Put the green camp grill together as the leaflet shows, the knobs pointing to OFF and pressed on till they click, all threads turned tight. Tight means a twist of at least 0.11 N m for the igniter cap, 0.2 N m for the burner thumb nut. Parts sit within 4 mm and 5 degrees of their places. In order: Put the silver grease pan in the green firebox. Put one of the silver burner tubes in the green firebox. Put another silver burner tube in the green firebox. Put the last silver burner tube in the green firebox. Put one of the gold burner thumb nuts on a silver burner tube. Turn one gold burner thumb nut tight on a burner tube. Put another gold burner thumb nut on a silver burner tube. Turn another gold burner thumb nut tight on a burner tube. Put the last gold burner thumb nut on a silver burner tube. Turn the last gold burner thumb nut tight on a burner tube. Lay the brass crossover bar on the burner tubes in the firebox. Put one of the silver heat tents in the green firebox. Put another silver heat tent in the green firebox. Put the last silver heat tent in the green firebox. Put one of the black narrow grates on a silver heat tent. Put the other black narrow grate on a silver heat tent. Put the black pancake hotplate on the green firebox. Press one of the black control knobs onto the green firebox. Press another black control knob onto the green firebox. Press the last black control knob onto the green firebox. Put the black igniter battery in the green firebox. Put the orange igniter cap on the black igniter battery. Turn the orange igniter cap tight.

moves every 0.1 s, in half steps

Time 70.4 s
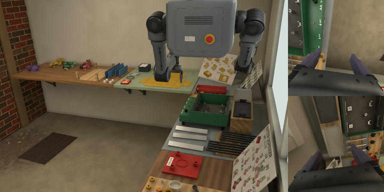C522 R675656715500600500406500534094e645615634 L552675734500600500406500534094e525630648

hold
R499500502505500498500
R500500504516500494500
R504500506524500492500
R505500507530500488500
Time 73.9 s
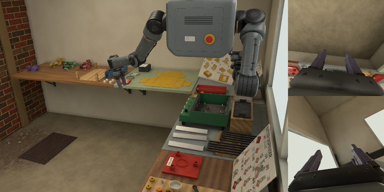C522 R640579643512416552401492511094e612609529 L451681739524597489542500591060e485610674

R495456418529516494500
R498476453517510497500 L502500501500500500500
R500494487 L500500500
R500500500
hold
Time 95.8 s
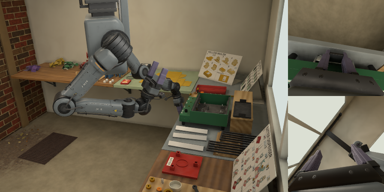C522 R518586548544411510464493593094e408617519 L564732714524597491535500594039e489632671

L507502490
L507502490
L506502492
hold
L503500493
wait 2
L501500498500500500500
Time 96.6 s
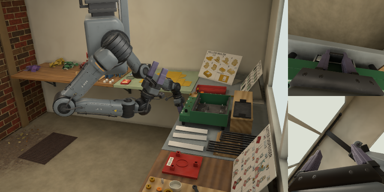C522 R517586548544411510464493593094e408617519 L565732713524597491535500594039e490631672

hold
hold
hold
L500500500
hold
hold
hold
L500500500500500500517
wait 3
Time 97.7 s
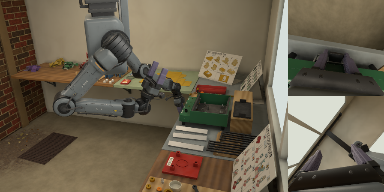C522 R517586547544411510464493593094e408617519 L565732713524597491535500594056e490631672

hold
hold
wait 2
L499482497498502499500
L495462496
L489446499
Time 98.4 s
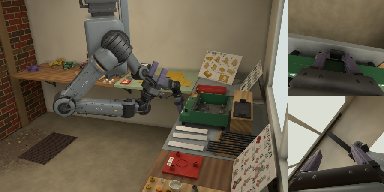C522 R518586547544411510464493593094e408617519 L565728713524596490536500593056e488633669

L488432503
L491424505
L497422501
L500424500
L500430500
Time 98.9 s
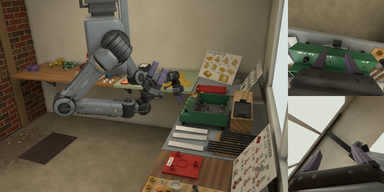C522 R517586547544411510464493593094e408617519 L563707713525596491536500593056e483637660

L499446502
L500462500
L500480500
hold
L500500500
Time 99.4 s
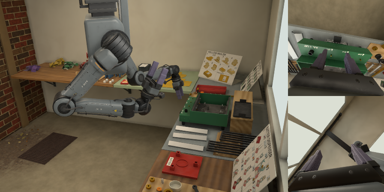C522 R517586547544411510464493593094e408617519 L563698714524597490536500593056e483638658

hold
hold
B505501500
B512502500
B521503499
B530504499
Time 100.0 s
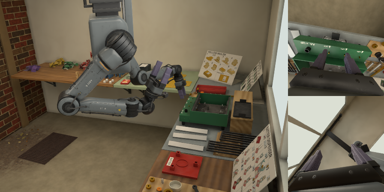C522 R524587549544411510464493593094e413617520 L569698715524597490536500593056e488638660

B538506499
B545507499
B551508499
B557508499
B561509498
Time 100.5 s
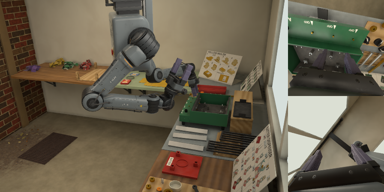C522 R550586558544411509465493593094e437617529 L596698724524597490536500593056e513638668

B564509498
B566510498
B566510498
B567510499
B565510499
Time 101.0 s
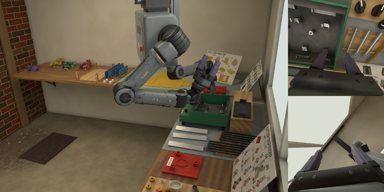C522 R586586570544411509465493593094e472617541 L633698735524597490537500593056e549638679

B563509498
B559509498
B554508499
B549507499
B543506499
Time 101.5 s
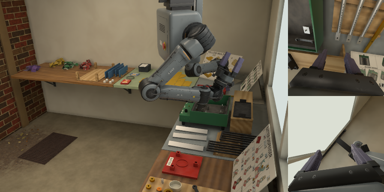C522 R613586578544411509466493594094e503617551 L661698743524597490538500593056e580638689

B535505499
B527504499
B519503499
B510502500
hold
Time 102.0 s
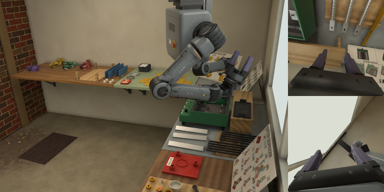C522 R626586582544410509466493594094e516617555 L675698747524597490538500593056e593638693

hold
hold
hold
L481516502502500505484
L459536502504498511500
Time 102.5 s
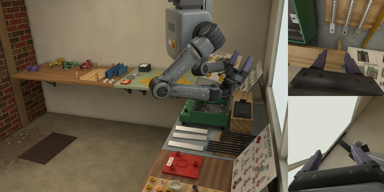C522 R626586582544411509466493594094e516617555 L671701747521597491538501593056e592638694

L438554504506498514500
L427564505509498518500
L420568504508496520500
L422566505507496521500
L440552504506498516500
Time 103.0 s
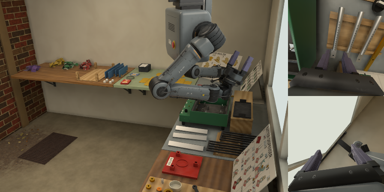C522 R626586582544411509466493594094e516617555 L651718749504600498535500594040e579642697

L458534504504500511500
L476520499502500505500
L488508501
L497502501502500501500
hold
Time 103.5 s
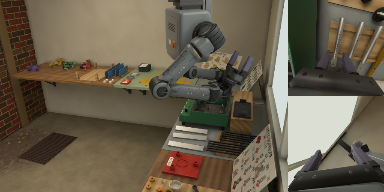C522 R626586582544411509466493594094e516617555 L646722749500600500535500594040e575643698

hold
hold
hold
L500518500
L500536500
L500542500497500501500
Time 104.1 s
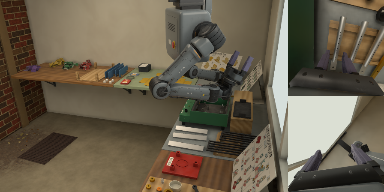C522 R626586582544411509466493594094e516617555 L646727749500600500535500594040e576642699

L501536498
L500520500
hold
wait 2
L500500500500500500460
hold
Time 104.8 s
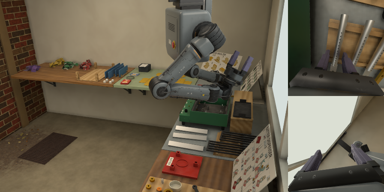C522 R626586582544411509466493594094e516617555 L646731749500600499535501594040e578641701

hold
hold
hold
hold
hold
hold
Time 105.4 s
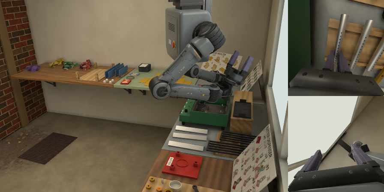C522 R626586582544411509466493594094e516617555 L646731749500600499535501594016e578641701

L500476500
L500450500
L500426500
L501410498
L500400496
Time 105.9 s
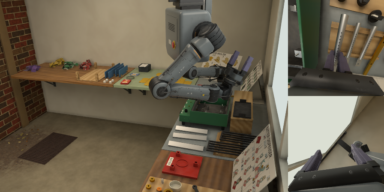C522 R626586582544411509466493594094e516617555 L646712749500600500535500594016e574643697

L496404489
L483426463
L468452433
L458478413
L458492408
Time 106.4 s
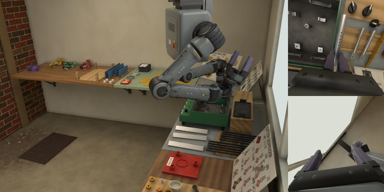C522 R626586582544411509466493594094e516617555 L639697733500600500535500594016e564645686

L457496406
L457498406
L456498408500500500500
L458496408
L458496408
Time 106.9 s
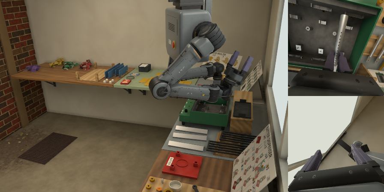C522 R626586582544411509466493594094e516617555 L627696707500600500535500594016e543644677

L458498408e427484509
L456498408e431482524
L456496408e438480532
L458496408e450480543
L459500409e463484553
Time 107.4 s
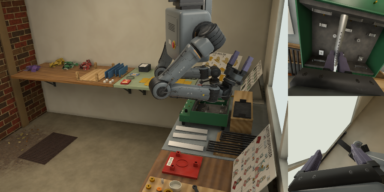C522 R626586582544411509466493594094e516617555 L615695681500600500535500594016e525638686

L459514414e479488557
L463532424e494492553
L478562454e507498528
L495584482500500500500e513504502
L502574496e511506490
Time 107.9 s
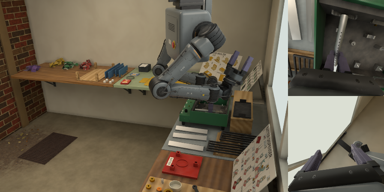C522 R626586582544411509466493594094e516617555 L608710667500600500535500594016e524637697

L502550501e509504495
L501528503
L501512503
hold
L500500500
hold
